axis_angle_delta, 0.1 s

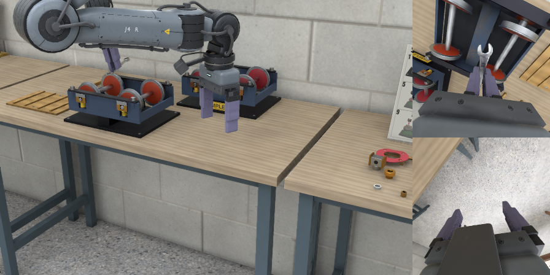R 160 -247 210, 0 0 -100, 0 -100 0, 94. L 189 457 171, 17 -10 -98, -66 73 -19, 13. Base. Camera -439 -1191 638, 47 79 -39, 86 -52 0

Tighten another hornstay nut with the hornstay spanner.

right position: 0.0 0.0 0.0
left position: 0.6 4.3 0.1; rotation: -0.08 -0.18 0.98 9.2; gripper: 0.6
